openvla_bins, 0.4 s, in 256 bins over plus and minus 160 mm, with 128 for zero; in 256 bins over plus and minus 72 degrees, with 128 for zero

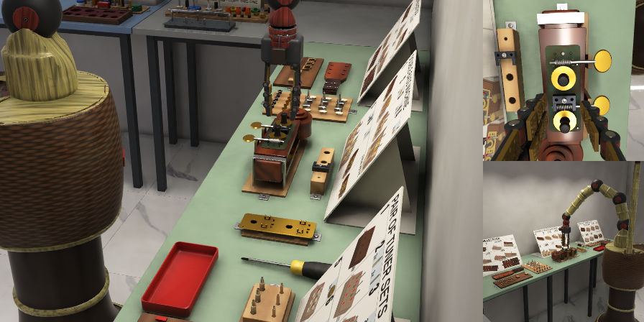R 96 -127 1581, 1 89 46, -97 -10 22, 47. Camera 779, 0 -88 -47

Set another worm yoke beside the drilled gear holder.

128 128 129 128 128 128 90
